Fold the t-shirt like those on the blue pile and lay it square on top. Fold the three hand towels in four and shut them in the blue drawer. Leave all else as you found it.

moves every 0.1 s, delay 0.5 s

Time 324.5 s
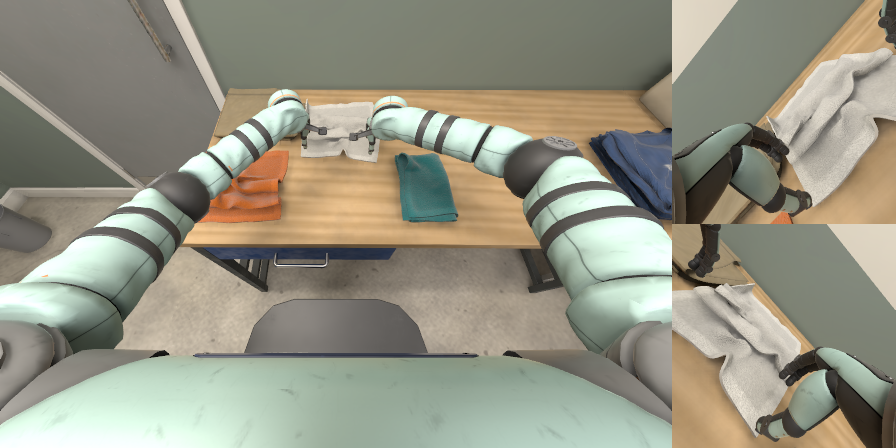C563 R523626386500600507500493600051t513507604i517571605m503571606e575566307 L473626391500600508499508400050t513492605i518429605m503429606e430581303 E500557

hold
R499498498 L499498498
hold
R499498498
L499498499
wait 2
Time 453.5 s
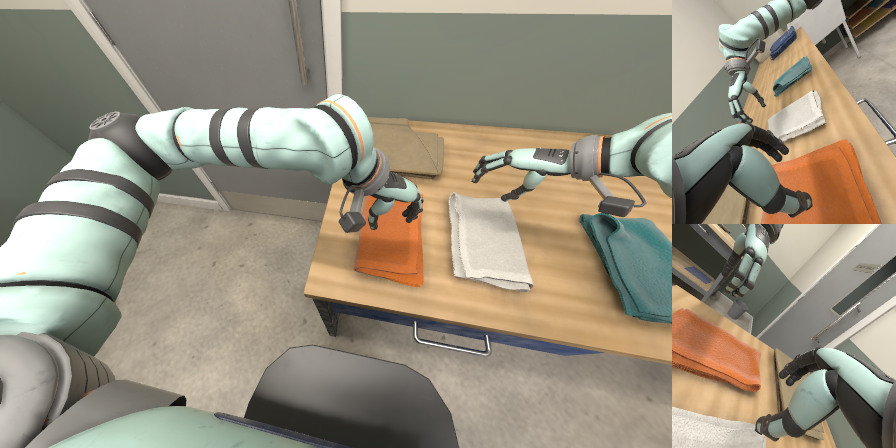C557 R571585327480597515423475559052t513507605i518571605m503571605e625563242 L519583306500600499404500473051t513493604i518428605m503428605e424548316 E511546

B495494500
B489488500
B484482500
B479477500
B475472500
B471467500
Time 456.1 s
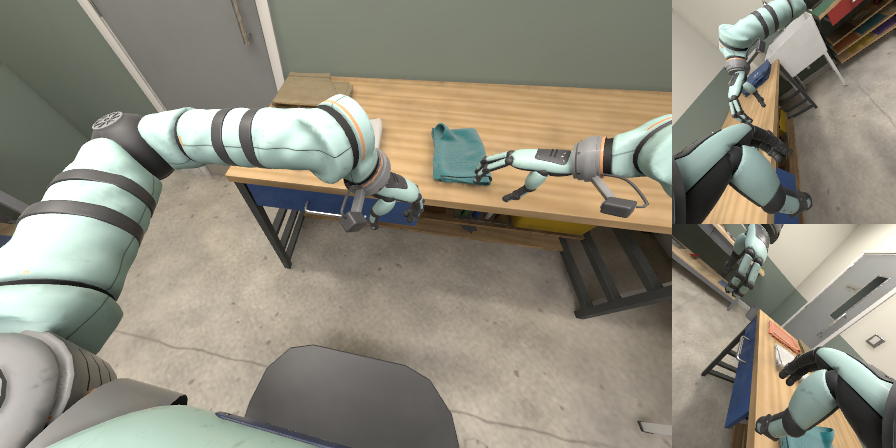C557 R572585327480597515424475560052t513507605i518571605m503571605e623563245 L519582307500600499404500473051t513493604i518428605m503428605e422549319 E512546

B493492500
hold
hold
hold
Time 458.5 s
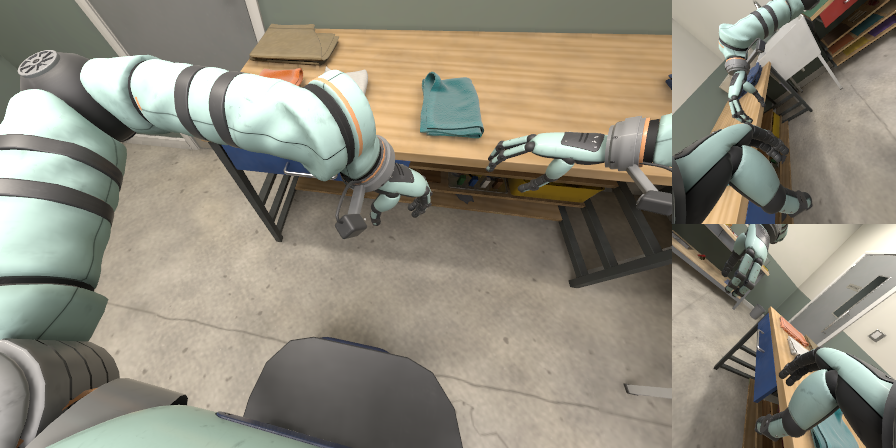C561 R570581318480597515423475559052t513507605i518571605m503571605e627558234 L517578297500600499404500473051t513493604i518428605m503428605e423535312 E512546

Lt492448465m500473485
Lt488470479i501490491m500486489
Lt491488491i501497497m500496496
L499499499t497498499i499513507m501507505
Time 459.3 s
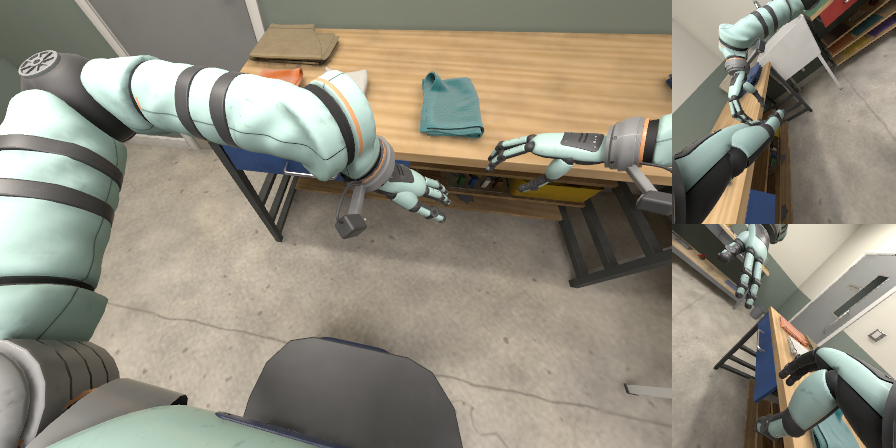C561 R570581318480597515423475559052t513507605i518571605m503571605e626558234 L517578297500600499404500473025t552415563i522382584m503374589e423535312 E512546

hold
Lt501501501m500504498
hold
L497500500501499499500
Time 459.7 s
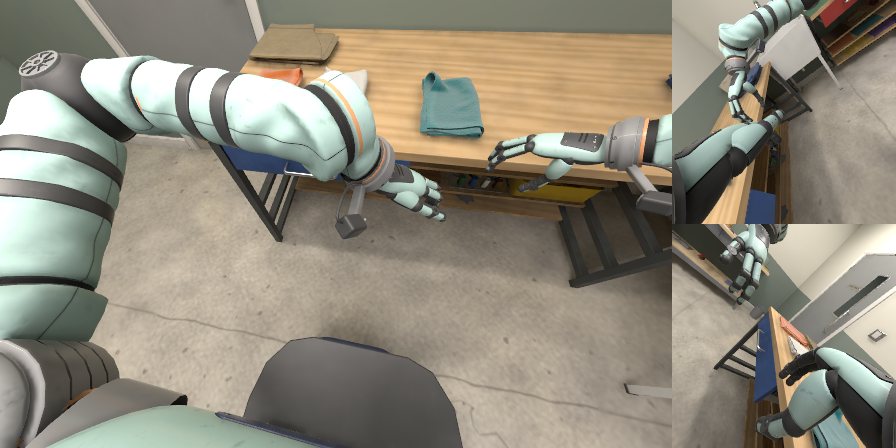C561 R570581318480597515423475559052t513507605i518571605m503571605e627558234 L517578297500600499404500473000t551417565i520421593m504410600e423535312 E512546

L494501502501498498500
L490503505502496497500
L487505507503495497500
L485506507503494496500
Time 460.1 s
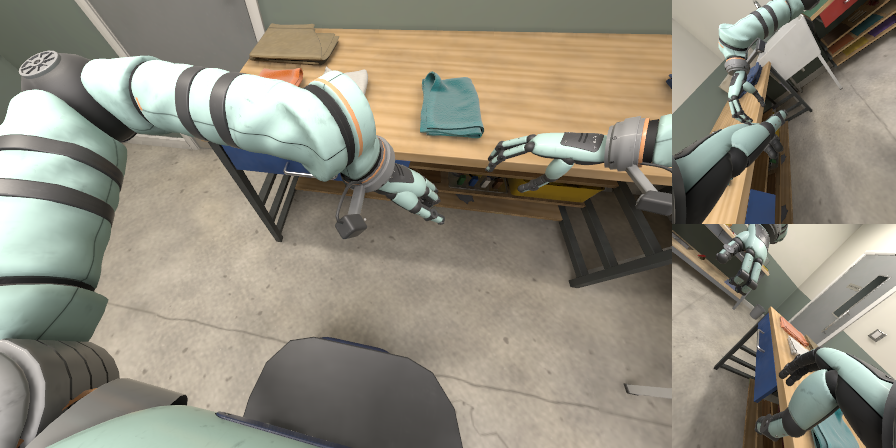C561 R570581318480597515423475559052t513507605i518571605m503571605e627558234 L517578297500600499404500473000t554419567i519433588m504429594e423535312 E512546

L484507509503492495500
L482508511504491495500
L480509512504491494500
L479510512504491494500
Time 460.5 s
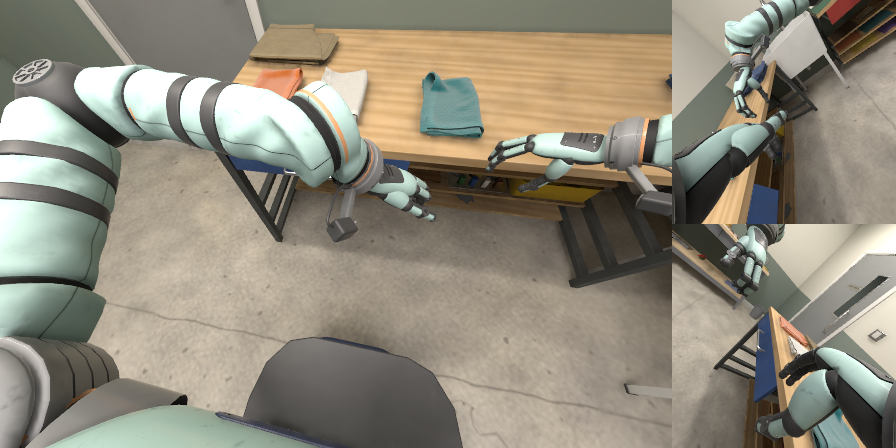C561 R570581318480597515423475559052t513507605i518571605m503571605e626558234 L514580299503600501405504468000t554419567i519433588m504429594e420537311 E512546

L479511513505490494500
L479511513505490494500
L480511513504490494500
L481511513504490493500
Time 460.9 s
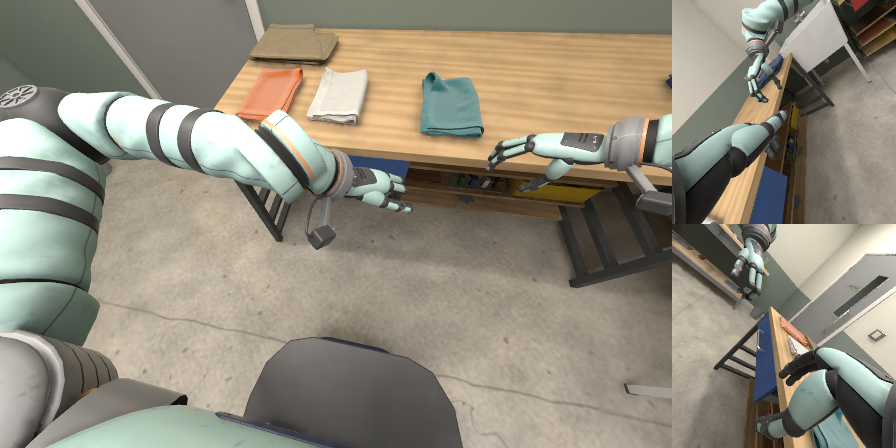C561 R570581318480597515423475559052t513507605i518571605m503571605e627558234 L507583304510599507410513458000t554419567i519433588m504429594e411541308 E512546

L481512513505490493500
L481513513505490494500
L482513513505490494500
L483513514505490494500
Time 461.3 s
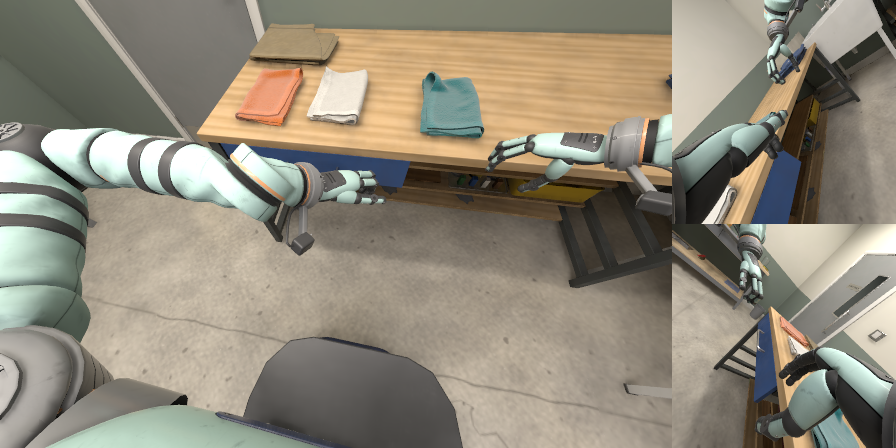C561 R570581318480597515423475559052t513507605i518571605m503571605e627558234 L499589310518597516419524446000t554419567i519433588m504429594e399548302 E512546

L483513515505490494500
L484514514506490494500
L485515514507491495500
L486516514508492496500
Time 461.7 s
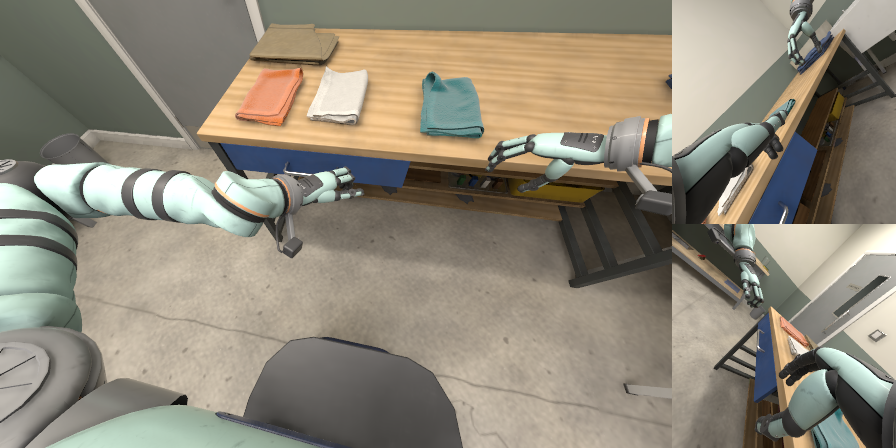C561 R570581318480597515423475559052t513507605i518571605m503571605e627558234 L491594317525593526432536436000t554419567i519433588m504429594e390555294 E512546

L487516514509492496500e498519487
L487516515509492496500
L487516515509492497500
L488517515509491496500
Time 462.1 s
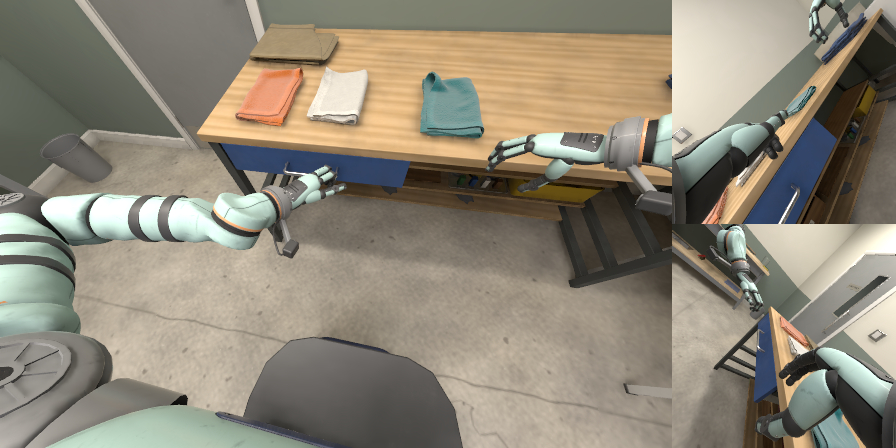C561 R570581318480597515423475559052t513507605i518571605m503571605e627558234 L484601324529588537445547431000t554419567i519433588m504429594e384563287 E512546

L488517516508491496500
L489518516508492496500
L489518515509492496500
L490518515509492496500e510522492
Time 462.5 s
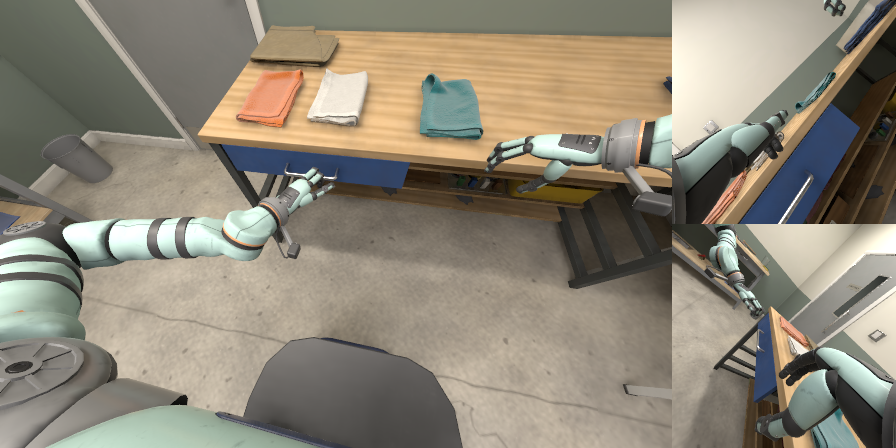C561 R570581318480597515423475559052t513507605i518571605m503571605e627559234 L478609332528581551457559431000t554419567i519433588m504429594e383572281 E512546

L490518516509492497500e512521495
L491517515508492497500e513521494
L491515514507493496500e514519495
L492513512506494497500e513515496
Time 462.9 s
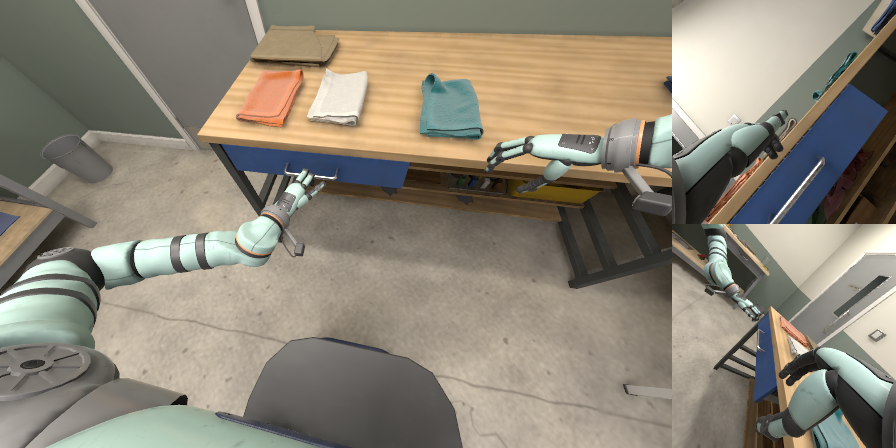C561 R570581318480597515423476559052t513507605i518571605m503571605e627559234 L473617340526572564470569435000t554419567i519433588m504429594e384583275 E512546

L494512509506494498500e513513498
L495510508505495498500e512511499
R500499499 L496507507503496498500
L497504504502498499500
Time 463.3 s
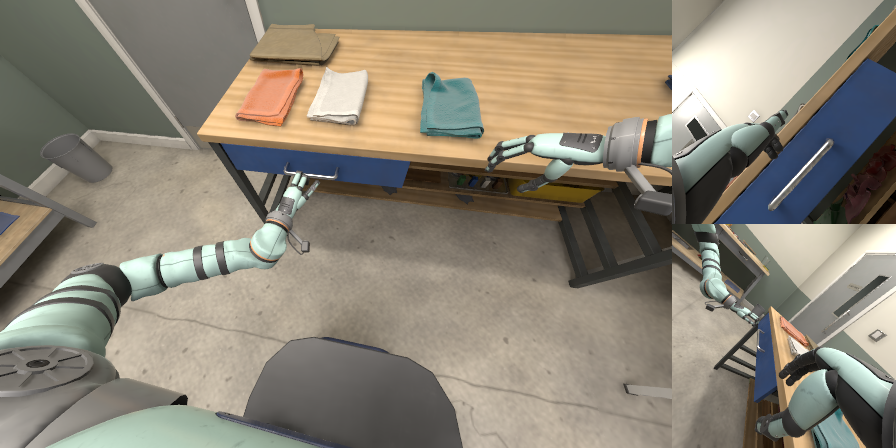C561 R570581318480597515423476559052t513507605i518571605m503571605e627559234 L468625347521562576481578441000t554419567i519433588m504429594e389592271 E512546

hold
hold
hold
hold
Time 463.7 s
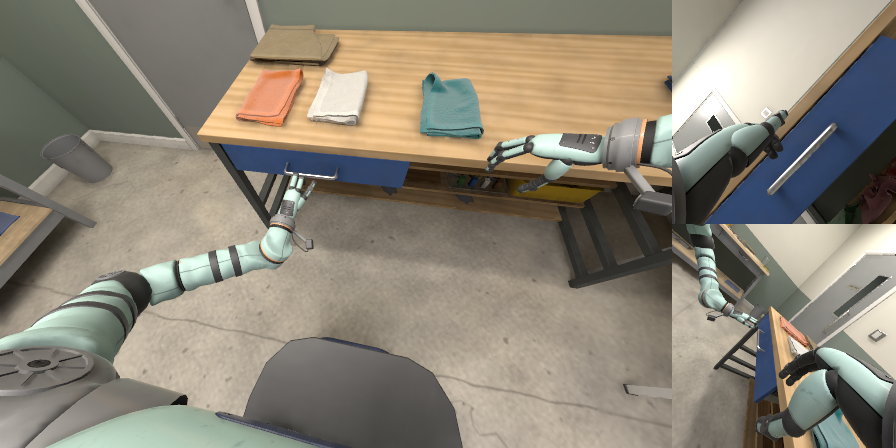C561 R570581318480597515423475559052t513507605i518571605m503571605e627559234 L466631352517555582489584446000t554419567i519433588m504429594e394598270 E512546

L501498502
L502497505
L502497508500499500500
L503496511
L503497512
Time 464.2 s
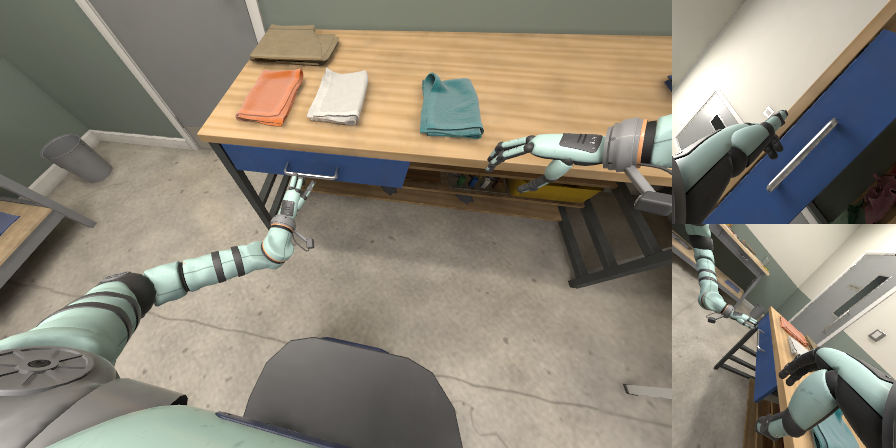C561 R570581318480597515423475559052t513507605i518571605m503571605e627559234 L465632353517554583490584447000t554419567i519433588m504429594e395599270 E512546

L503498512
L503498512
L503499510
L502501510
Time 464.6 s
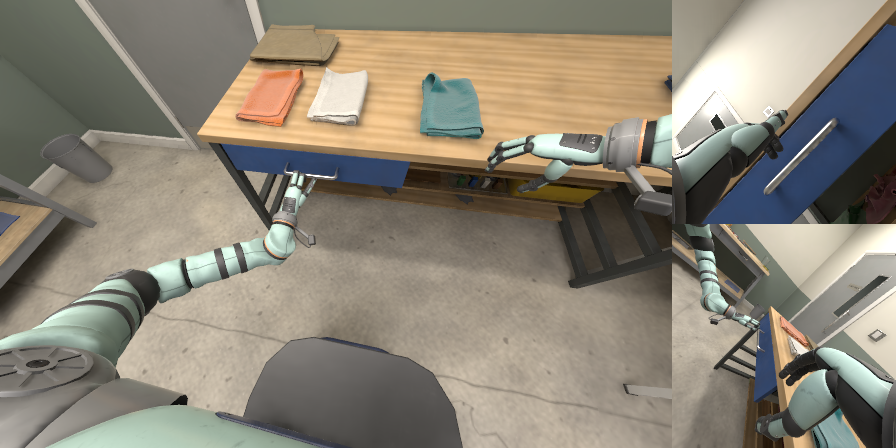C561 R570581318480597515423475559052t513507605i518571605m503571605e627559234 L466631356516554583490584447000t554419567i519433588m504429594e397600271 E512546

L502502510
L502505508
L502506506
L501508505
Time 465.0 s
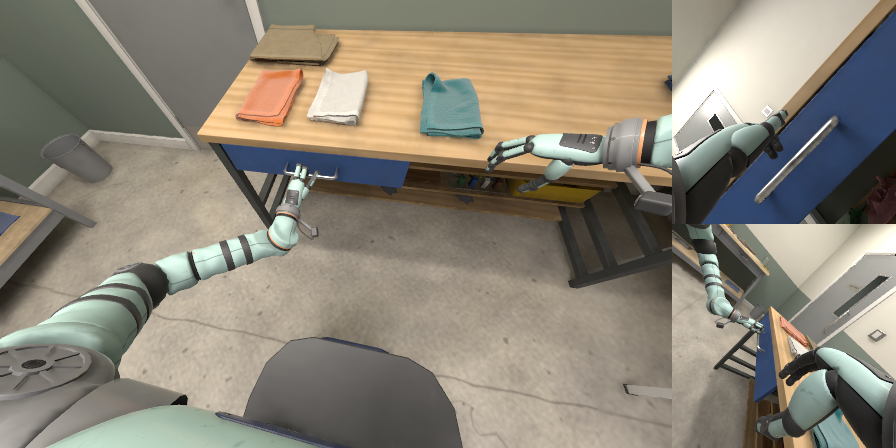C561 R570581318480597515423475559052t513507605i518571605m503571605e627559234 L468631361516554583490584447000t554419567i519433588m504429594e400600274 E512546

L500510504
L500509501e507500505
L499509499e505500504
L499507499e505502501
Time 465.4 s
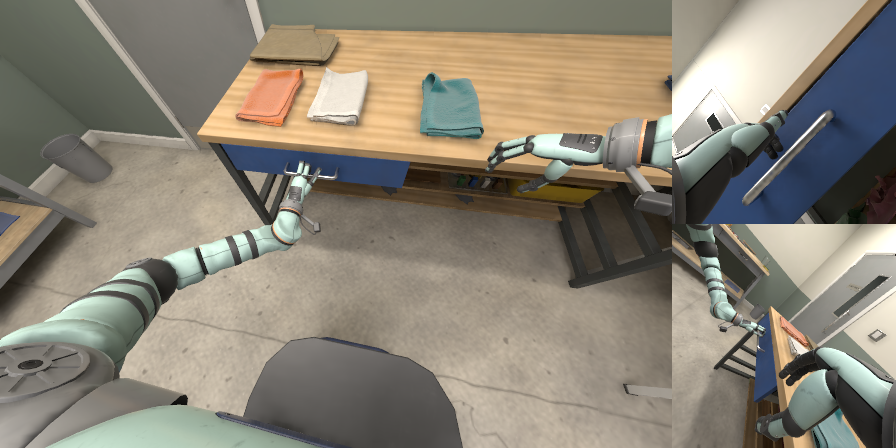C561 R570581318480597515423475559052t513507605i518571605m503571605e627559234 L469633366516554583490584447000t554419567i519433588m504429594e403600276 E512546

L500505499i501500499
hold
L499500499t503502500
hold
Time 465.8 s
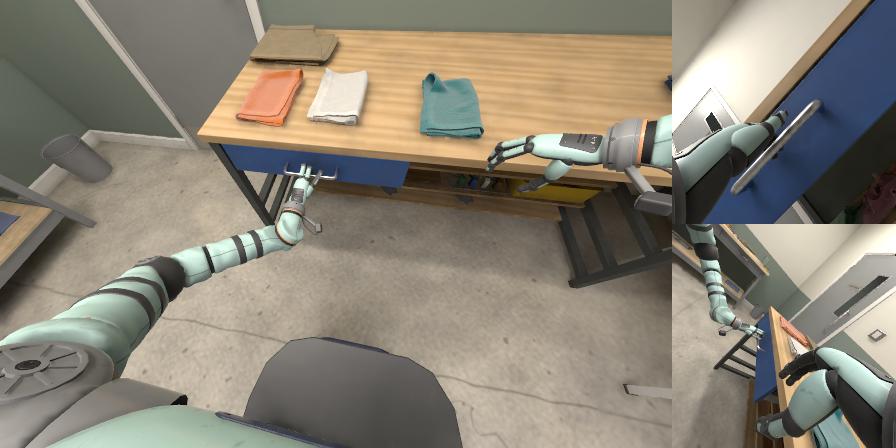C561 R570581318480597515423475559052t513507605i518571605m503571605e627559234 L469638367516554583490584447000t554419567i519432589m504429594e406601278 E512546

Li499500501
L500499499t500501501m500507496
Lm500512493
Li500501500m500512493
Lm500511493
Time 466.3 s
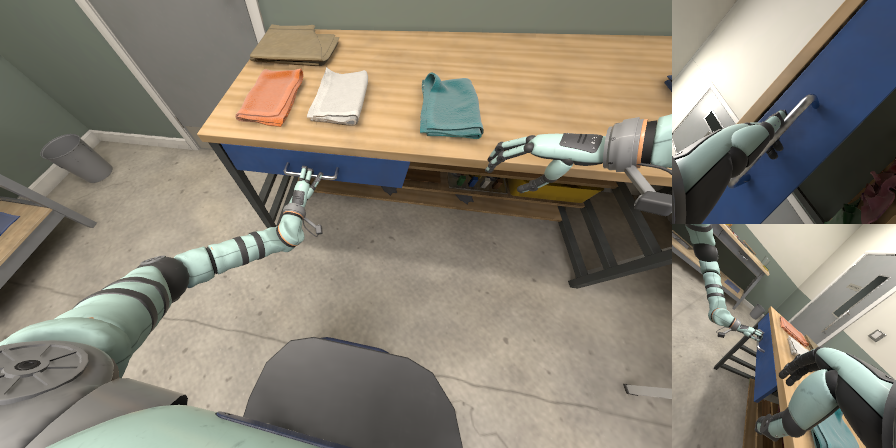C561 R570581318480597515423475559052t513507605i518571605m503571605e627559234 L469640367516554583490584447000t554419566i520432588m504429594e408602278 E512546

Li500506496m500503498
L499499499i500508495m500504497
Li500508495m500505496
Li500508496m500506495
Li500509495m500507493
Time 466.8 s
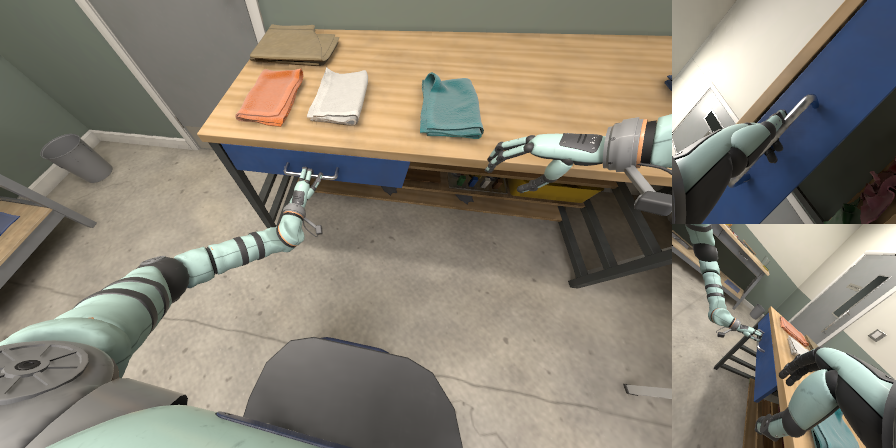C561 R570581318480597515423475559052t513507605i518571605m503571605e627559234 L469640367516554583490584447000t554419566i519432589m504439588e408602278 E512546

Li500509494m500507493
Lm500506494
Lm500505494
Li499506495m500505494
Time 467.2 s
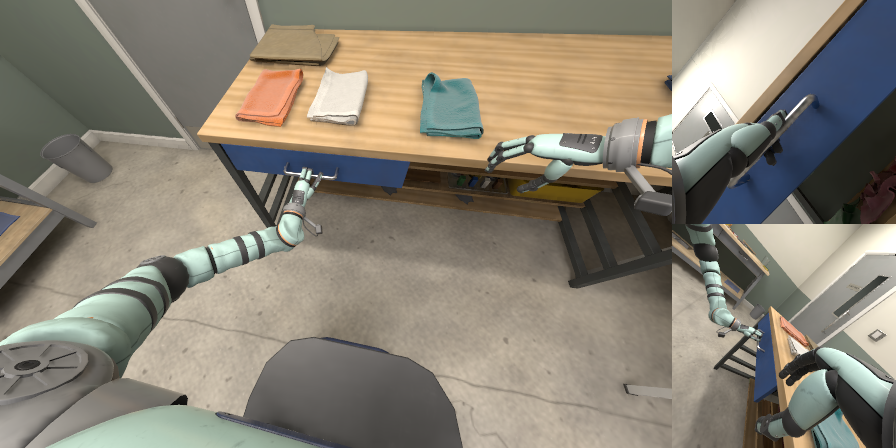C561 R570581318480597515423475559052t513507605i518571605m503571605e627559234 L469640368516554583490584447000t554419566i519437585m504443584e407602278 E512546

Lm500504494
L498501493i500506495m501504494
L497501490i500505495m501504494
L496502488i500505495m501504494
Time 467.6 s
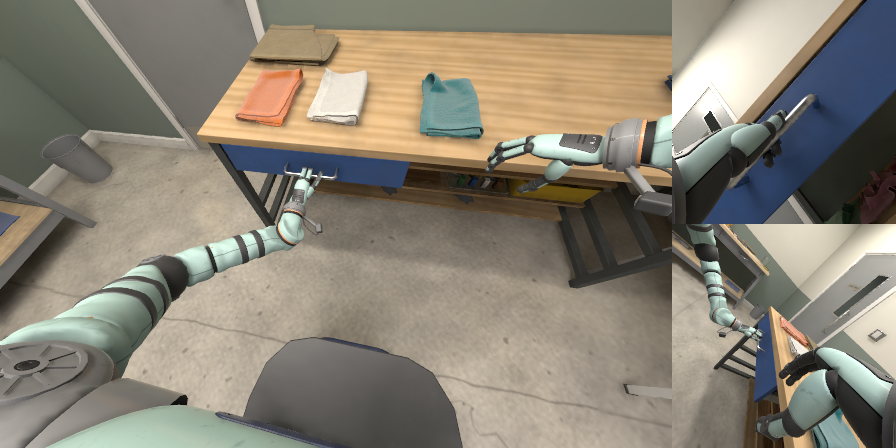C561 R570581318480597515423475559052t513507605i518571605m503571605e626559234 L469640368516555582490584446000t554419566i519442580m504448579e407601278 E512546

L496502488i500505495m501503494
L497501488i500505495m500503494
L497501488m500503494
L497502488i500505495m500503494
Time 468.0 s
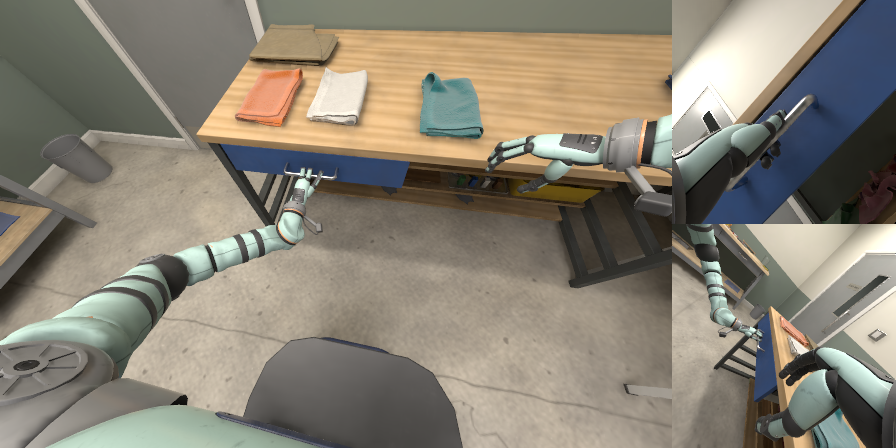C561 R570581318480597515423475559052t513507605i518571605m503571605e626559234 L469639368516555582490583446000t553418566i519444578m503450575e407601278 E512546

L497502488m500503494
Li500504495
Li500504495m500502494
Li500504495
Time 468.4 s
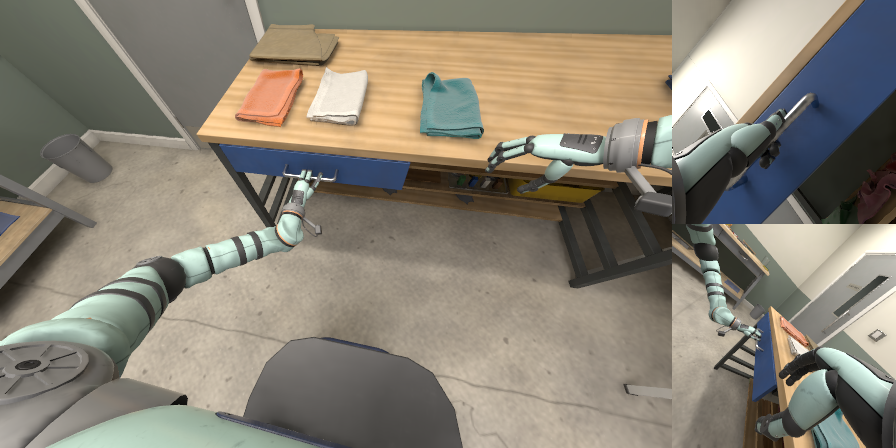C561 R570581318480597515423475559052t513507605i518571605m503571605e626559234 L469640366516556581490583445000t554419565i519445575m504451571e406601277 E512546

Li500504495m500502494
L498502492
L498502490i500504495m500502495
L497502488m500501495
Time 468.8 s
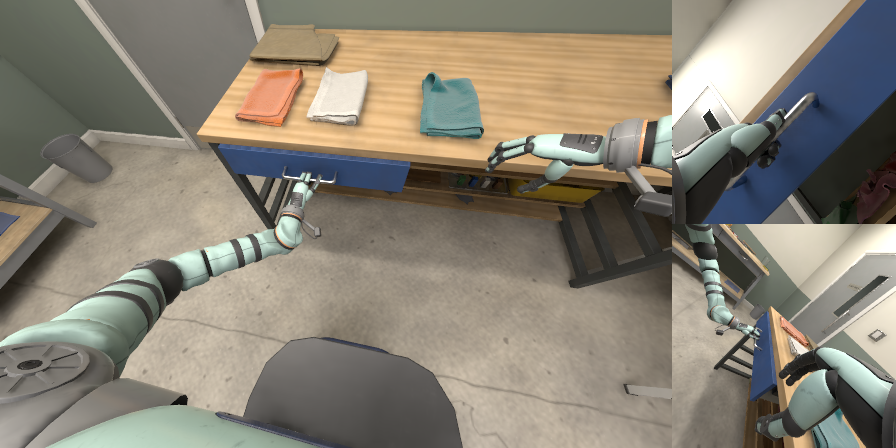C561 R570581318480597515423475559052t513507605i518571605m503571605e627559234 L468640365517556581490583445000t555418565i519447573m504452568e405602276 E512546

L497502487i500503495m500501495
L498502487m500501495
L498502487i500503495m500501495
L498502487m500501495
Li499503495m500501495
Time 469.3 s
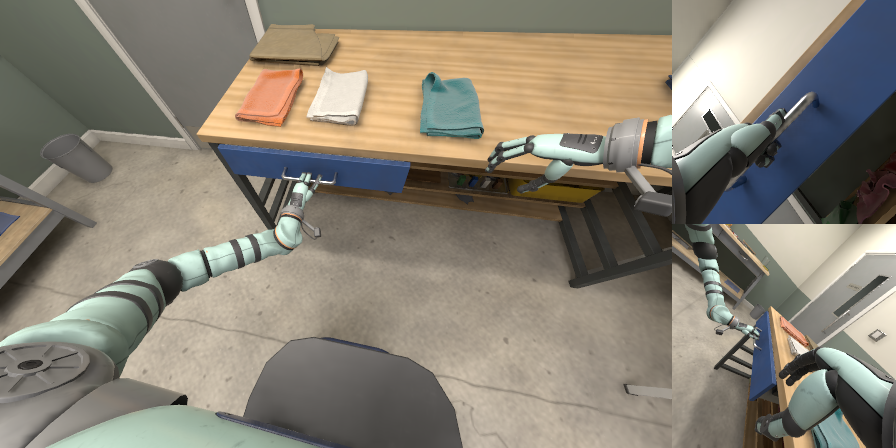C561 R570581318480597515423475559052t513507605i518571605m503571605e626559234 L468640364517556581490583445000t555418565i519447570m504451565e405601276 E512546

Lm500501495
Li499503495
Lm500501495
L498502492i500502495
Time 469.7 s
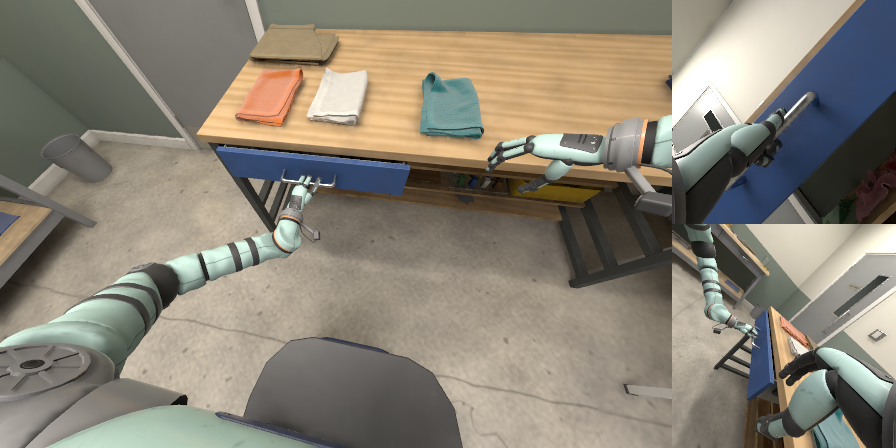C561 R570581318480597515423476559052t513507605i518571605m503571605e627559234 L468640362517556581490583445000t555418564i520448568m504450562e404602274 E512546

L498502489i500502495m500501495
L497502486
L496503482
L496503479i500502495
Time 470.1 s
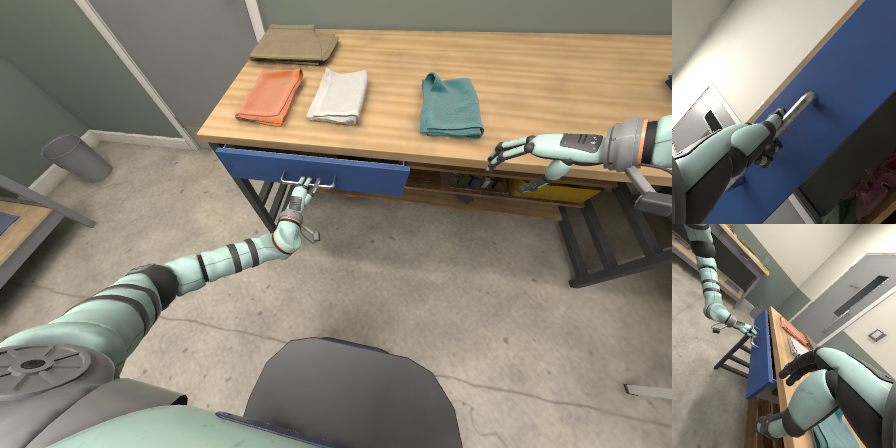C561 R570581318480597515423475559052t513507605i518571605m503571605e626559234 L468640361517556581490583445000t554418564i519449567m504450561e403602274 E512546

L496503476
L496503474
L495503473i500502495
L495504473e495503488
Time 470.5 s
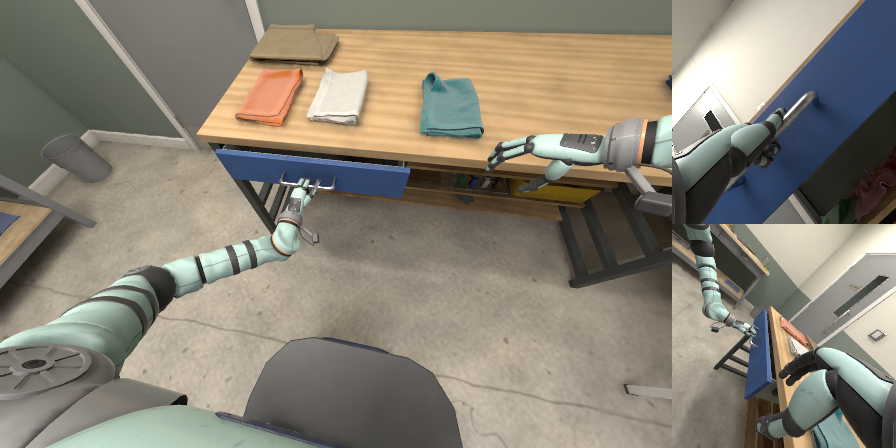C561 R570581318480597515423475559052t513507605i518571605m503571605e627559234 L467640359517556581490583445000t555418564i519450565m504450561e402602273 E512546

L495504474e495503488
L495504474
L496504473i500502495
L495504473
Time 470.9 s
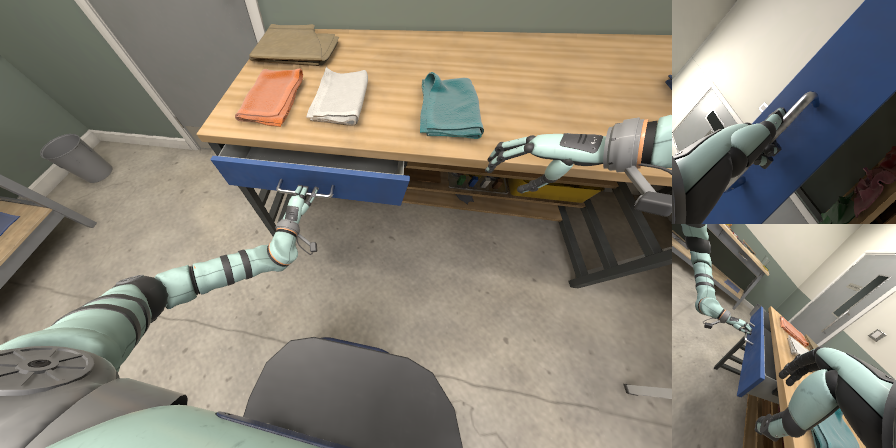C561 R570581318480597515423475559052t513507605i518571605m503571605e626559234 L466640352517556581490583445000t555418564i519450565m504450561e399603268 E512546

L495504474
L496505474
L496505473
L495505473
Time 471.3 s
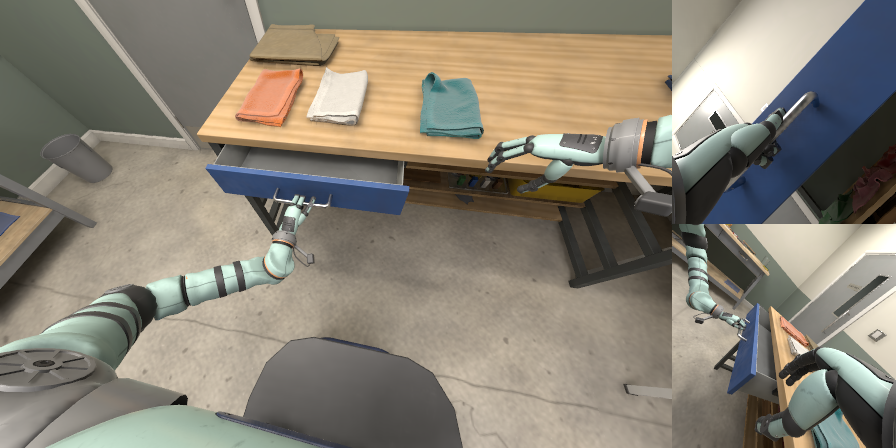C561 R570581318480597515423475559052t513507605i518571605m503571605e626559234 L465640344517556581490583445000t555418564i519450564m504450561e395603264 E512546

L496505474e498503487
L496505474
L496505474
L496506473
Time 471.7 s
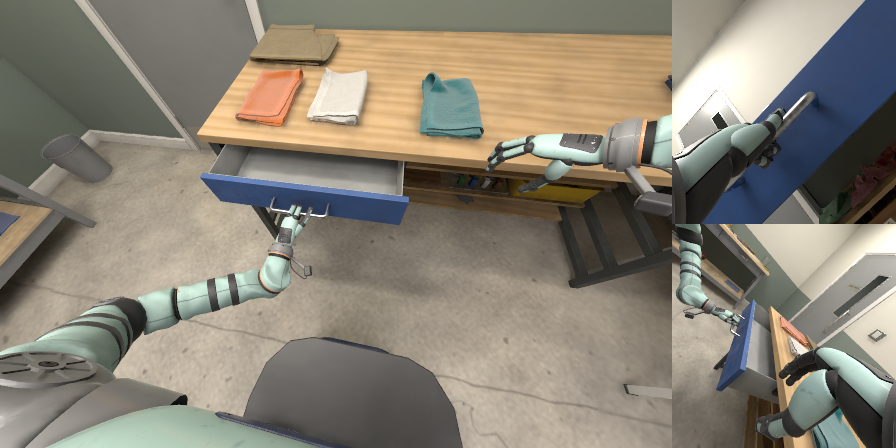C561 R570581318480597515423475559052t513507605i518571605m503571605e627559234 L463640335517556581490583445000t554418564i519450564m504450561e392603259 E512546

L496506475
L496506478m500501495
L497506482
L498506484
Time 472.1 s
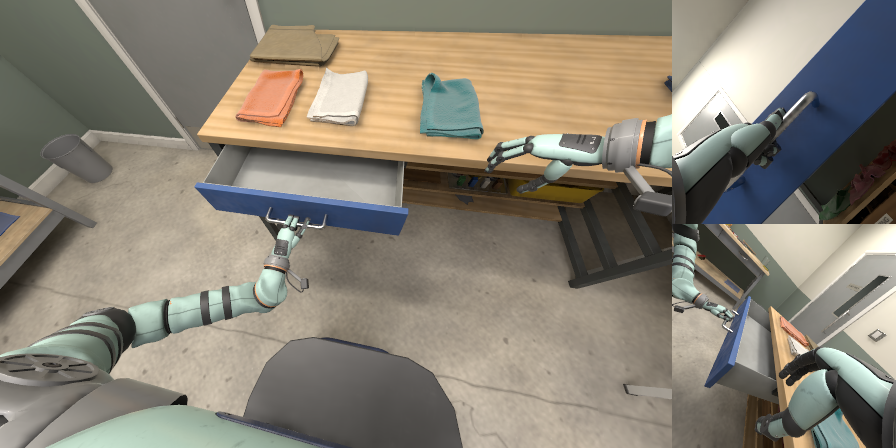C561 R570581318480597515423475559052t513507605i518571605m503571605e627559234 L462640327517556581490583445000t554418564i519450564m504450561e390602254 E512546

hold
L499506491
hold
hold
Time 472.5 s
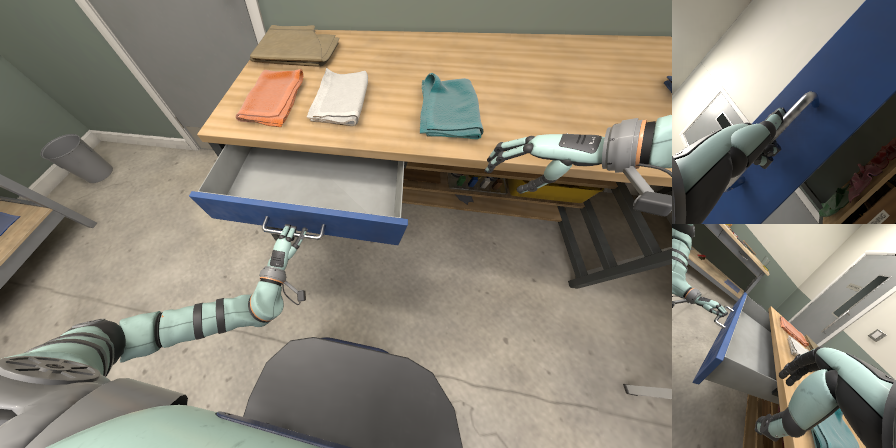C561 R570581318480597515423475559052t513507605i518571605m503571605e627559234 L460640320517556581490583445000t554418564i519450564m504450561e387602249 E512546

L498506488
L498506483
L497506481
L497506482e502504493
L498506486
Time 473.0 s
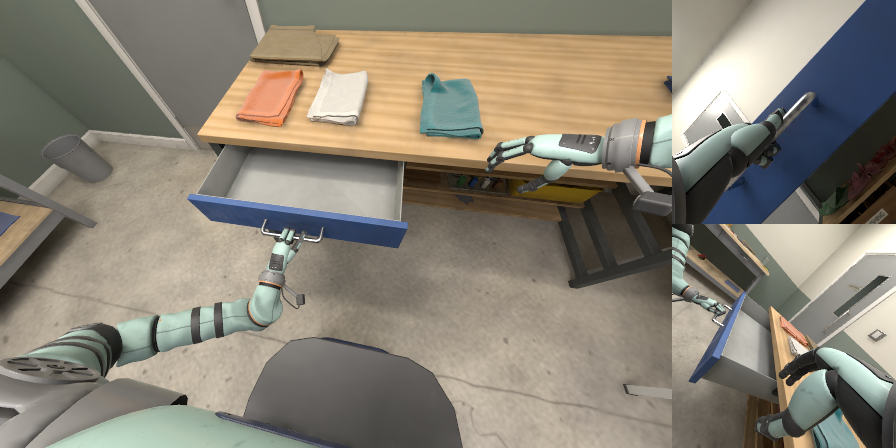C561 R570581318480597515423475559052t513507605i518571605m503571605e627559234 L460640318517556581490583445000t554418564i519450564m504450561e387602248 E512546

hold
hold
L499506488
L498506483
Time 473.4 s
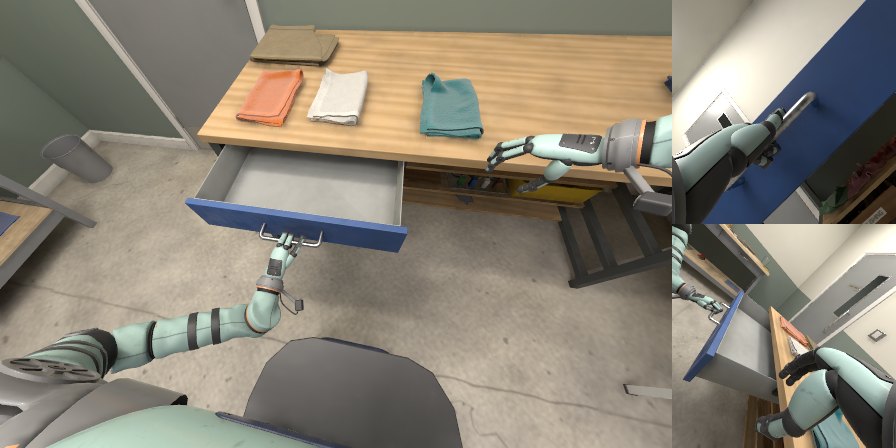C561 R570581318480597515423475559052t513507605i518571605m503571605e627559234 L459640315517556581490583445000t554418564i519450564m504450561e386602246 E512546

L497506481
L497507482503499501500
L498507486
hold
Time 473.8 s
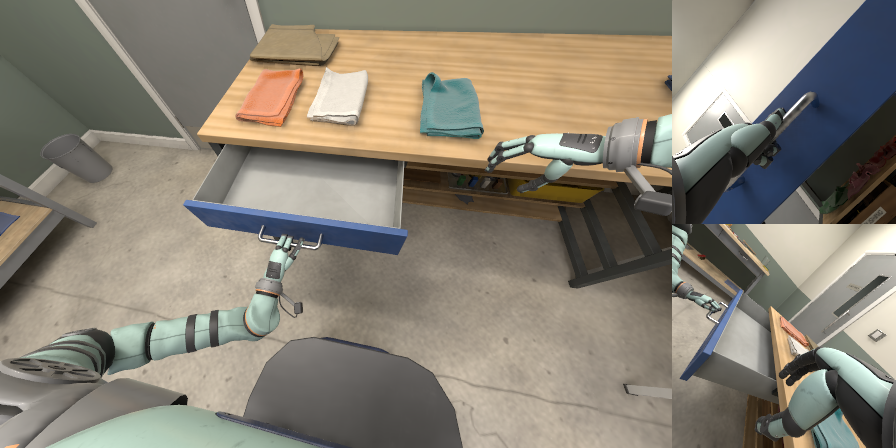C561 R570581318480597515423475559052t513507605i518571605m503571605e627559234 L459640313517556581490583445000t554418564i519450564m504450561e385601246 E512546

hold
L499507488
L498507483
L498507481
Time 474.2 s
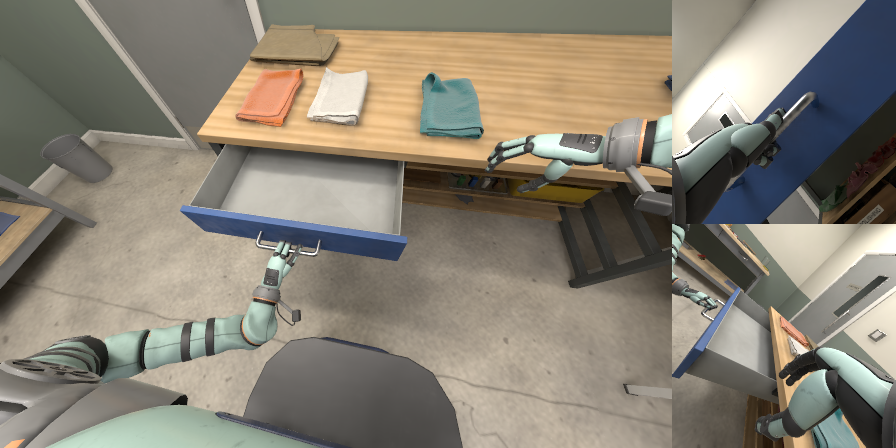C561 R570581318480597515423475559052t513507605i518571605m503571605e627559234 L458640309517556581490583445000t554417564i519450564m504450561e384601243 E512546

L498507482
L499507486
hold
Li500502495
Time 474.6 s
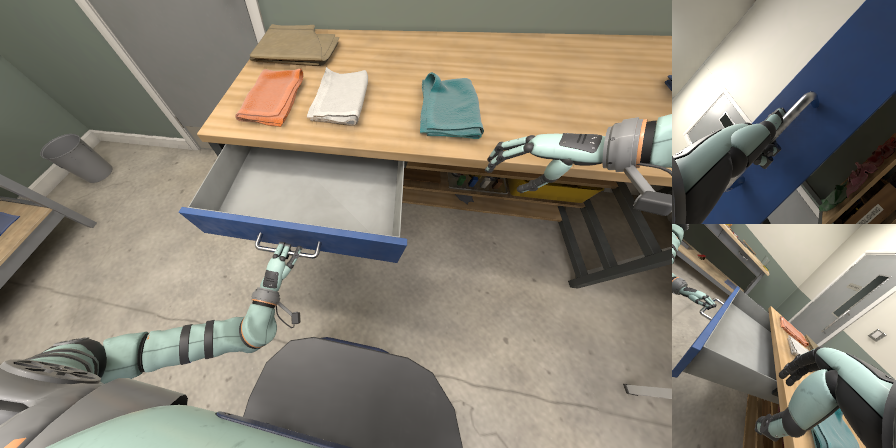C561 R570581318480597515423475559052t513507605i518571605m503571605e627559234 L458640307517556581490583445000t554417564i519450564m504450561e384601242 E512546

hold
L500507492
L499507488
L498507483
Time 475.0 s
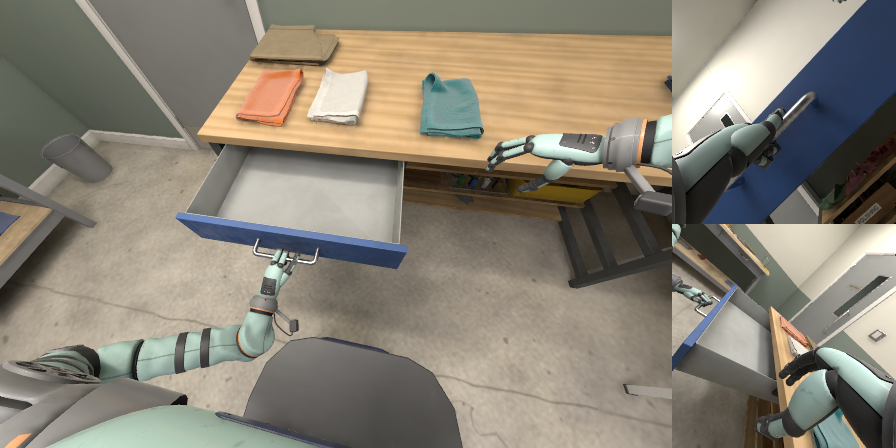C561 R570581318480597515423476559052t513507605i518571605m503571605e627559234 L458640304518556581490583445000t554417564i519450564m504450561e383600239 E512546

L498507481
L498507482
L499507486
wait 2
L499507488
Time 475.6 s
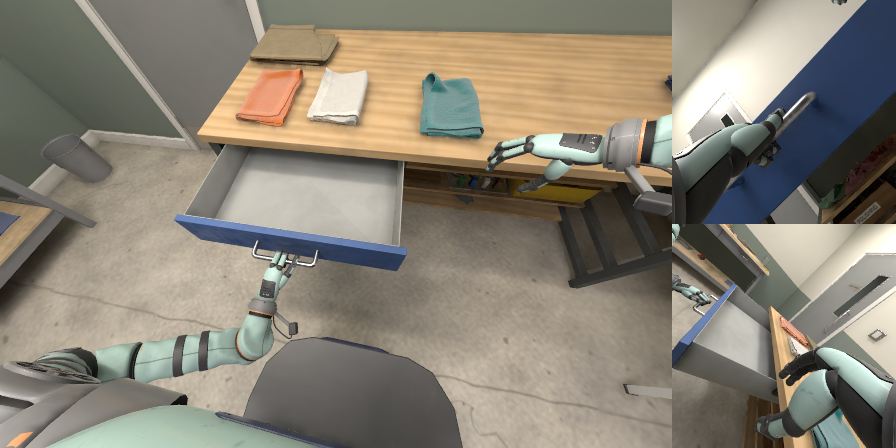C561 R570581318480597515423475559052t513507605i518571605m503571605e627559234 L457640301518556581490583444000t554417564i519450564m504450561e383600238 E512546

L499507484
L498508481e505505492
L498508482
L499508486
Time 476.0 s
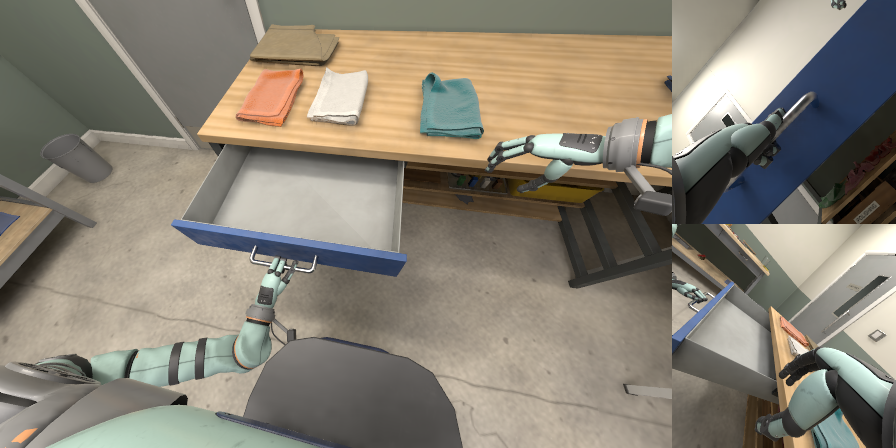C561 R570581318480597515423476559052t513507605i518571605m503571605e627559234 L457640298518556581490583445000t554417564i519450564m504450561e382599236 E512546

hold
hold
hold
L500508491
